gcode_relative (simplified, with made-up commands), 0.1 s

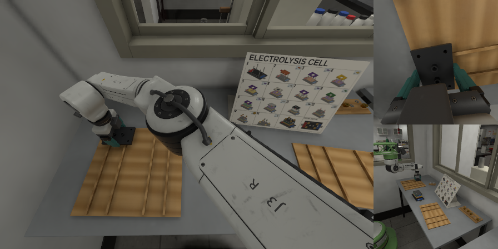R 754 502 33, 0 0 -100, -100 -2 0, 83. Base. Camera 511 197 528, 52 2 -85, 3 -100 0

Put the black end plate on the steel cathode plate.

G91 G1 X-0.9 Y-3.1 Z10.4 A0.0 B0.0 C0.0 S73.8
